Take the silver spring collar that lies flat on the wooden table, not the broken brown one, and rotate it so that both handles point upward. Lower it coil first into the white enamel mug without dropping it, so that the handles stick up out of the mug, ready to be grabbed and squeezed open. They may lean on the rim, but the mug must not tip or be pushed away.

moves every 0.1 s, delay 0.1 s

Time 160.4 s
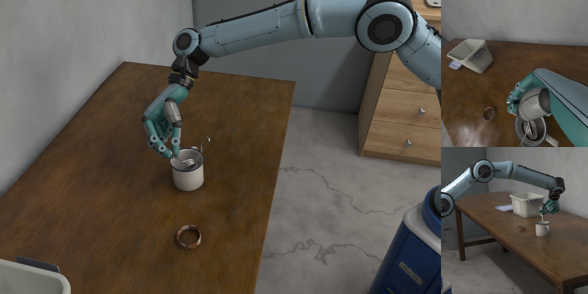C541 R469648424529565430405531490000t518549647i528561648m507564649r488551567l474550560e583576442

R500509500
hold
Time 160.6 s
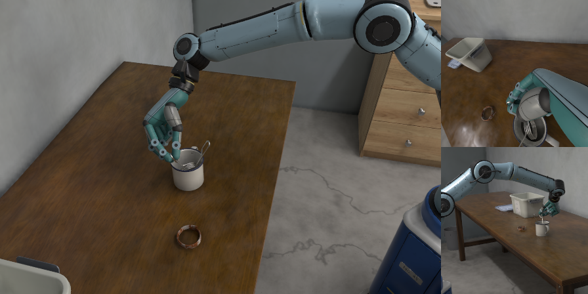C541 R469651424529565430405531490000t518549647i528561648m507564649r488551567l474550560e583576443

hold
hold
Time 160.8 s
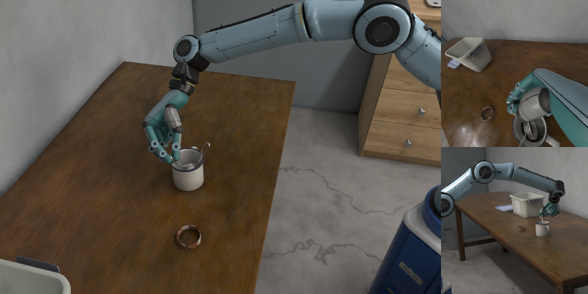C541 R469651424529565430405531490000t518549647i528561648m507564649r488551567l474550560e582577443

hold
hold
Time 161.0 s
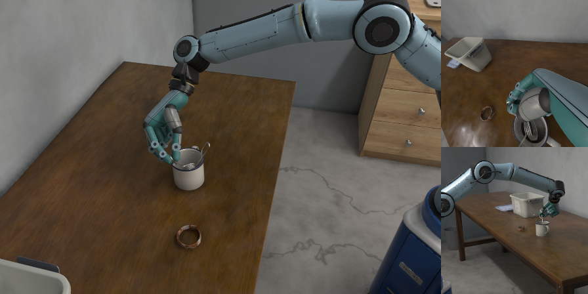C541 R469652424529565430405531490000t518549647i528561648m507564648r488551567l474550560e582577443

Rt500507498i499498499m500495497
R500501501t499500500i500499500m500499500
R500501502t500499500i500501500m500501500
R500500502
R500500502t500500499i500501500m500501500
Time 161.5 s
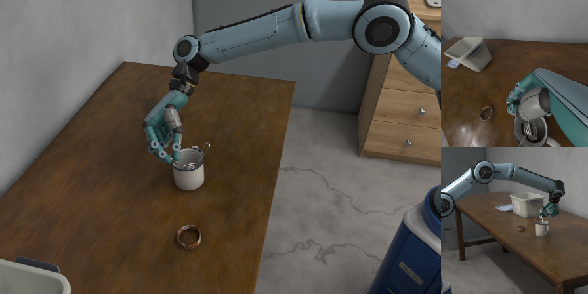C541 R469652424529565430405531490000t519547648i529562649m507565649r488551567l474550560e582577443

R500498502t500499500i500502500m500501500
R499495504t500495500i500505500m500505500r500500501
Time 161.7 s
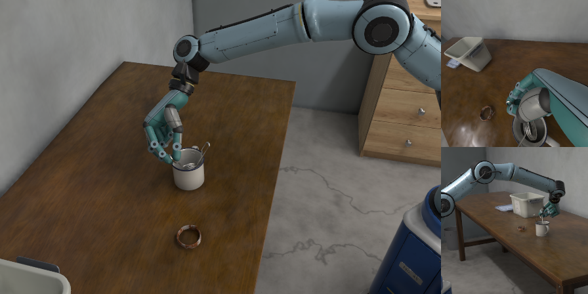C541 R469652424529565430405531490000t519547647i528563648m507566649r488551567l474550560e582577443

R498490507t499489500i500510500m500509499r500498505l500500503
R496483510t499487501i500513501m500511500r500499504l500498504
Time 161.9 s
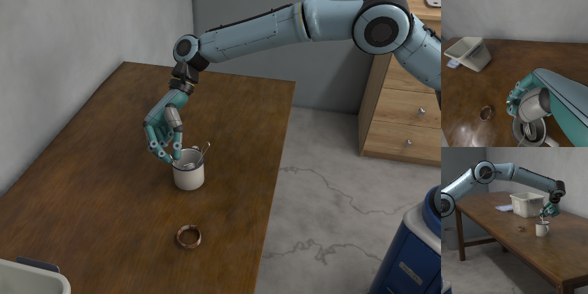C541 R469651425529565430405531490003t519545647i528565648m507567649r488551567l474550560e582577443

R495477513t500487501i500513501m501511501r500498508l501497507
R493470516t500489501i500512501m501511501l501498504
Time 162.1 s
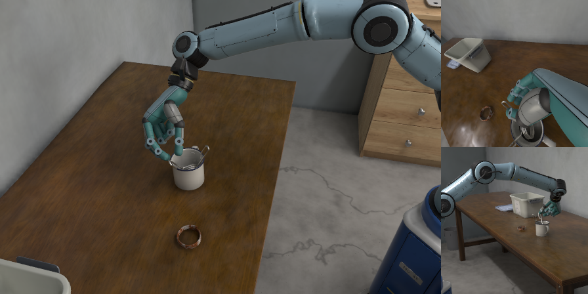C541 R468649426529565430405531490019t518537647i528573649m507574648r488549571l473549563e582577444

R492466518t500492500i500509500m501508500r500499506
R492465518m500505500l501500502
